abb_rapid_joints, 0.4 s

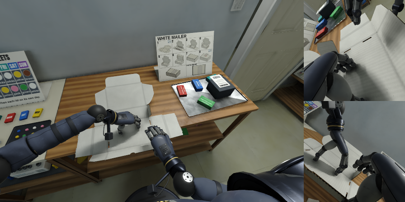R joints -18 34 -50 131 -64 -47 74, 356 -74 73, 63 15 -76, 74 17 65, 78, tips 16 -2 124, 21 91 126, 4 91 125, -13 92 122, -28 94 108. L joints 53 33 -79 96 72 -47 -24, 464 15 16, 1 -1 -100, -18 98 -1, 79, tips 15 1 124, 21 -92 125, 4 -92 125, -12 -93 122, -28 -94 107. Torso joints 729. Base. Head -14 50. Camera 121 -19 636, 63 -16 -76, -24 -97 0
T_ROB_R: MoveAbsJ [-18.3,34.1,-49.9,130.8,-63.7,-47.2,73.7], vmax, fine, tool0;
T_ROB_R: g_MoveTo 77.6;
T_ROB_R: Set_thumb [15.8,-1.6,123.8];
T_ROB_R: Set_index [21.0,91.0,125.8];
T_ROB_R: Set_middle [4.2,91.0,125.3];
T_ROB_R: Set_ring [-12.8,91.7,121.8];
T_ROB_R: Set_little [-27.7,93.7,107.6];
T_ROB_L: MoveAbsJ [52.8,32.6,-79.4,95.6,72.4,-47.3,-24.1], vmax, fine, tool0;
T_ROB_L: g_MoveTo 78.7;
T_ROB_L: Set_thumb [15.3,1.5,124.0];
T_ROB_L: Set_index [21.4,-92.4,125.5];
T_ROB_L: Set_middle [4.3,-92.1,125.0];
T_ROB_L: Set_ring [-12.3,-92.8,121.7];
T_ROB_L: Set_little [-28.0,-94.2,107.2];
Set_torso [728.6];
Set_base [0.0,0.0,0.0];
Set_head [-14.1,50.0];

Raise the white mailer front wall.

T_ROB_R: MoveAbsJ [-9.5,32.6,-47.3,129.7,-50.0,-47.6,66.0], vmax, fine, tool0;
T_ROB_R: g_MoveTo 61.3;
T_ROB_R: Set_thumb [13.5,8.0,124.8];
T_ROB_R: Set_index [21.0,91.2,125.7];
T_ROB_R: Set_middle [4.2,91.2,125.3];
T_ROB_R: Set_ring [-12.8,91.5,121.8];
T_ROB_R: Set_little [-27.7,94.5,107.1];
T_ROB_L: MoveAbsJ [51.5,32.4,-79.7,93.7,73.6,-45.7,-26.6], vmax, fine, tool0;
T_ROB_L: g_MoveTo 63.4;
T_ROB_L: Set_thumb [15.2,-9.6,125.0];
T_ROB_L: Set_index [21.3,-92.0,125.4];
T_ROB_L: Set_middle [3.9,-92.0,125.2];
T_ROB_L: Set_ring [-12.3,-92.4,121.7];
T_ROB_L: Set_little [-28.0,-93.6,107.6];
Set_torso [727.8];
Set_head [-14.0,50.0];
